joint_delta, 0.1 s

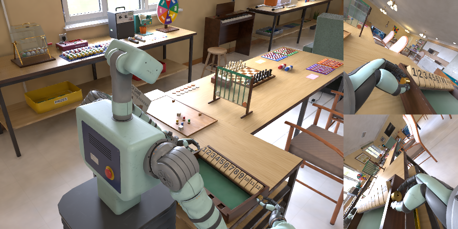R joints 13 28 9 60 132 -76 27, 477 -312 44, 10 99 -1, 93 -10 -34, 17, tips 11 18 104, 15 58 105, 6 38 59. L joints 57 42 -100 62 41 50 89, 521 108 45, -10 -97 -21, -99 10 -1, 15, tips 14 -24 104, 20 -52 105, 4 -52 106. Torso joints 303. Base. Camera -421 -702 973, 59 63 -50, 73 -68 1

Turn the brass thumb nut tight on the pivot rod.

R500500500500500500500492t487506500i512494500m500500499 L500500499499499501501485t499488497i499507498m500505498
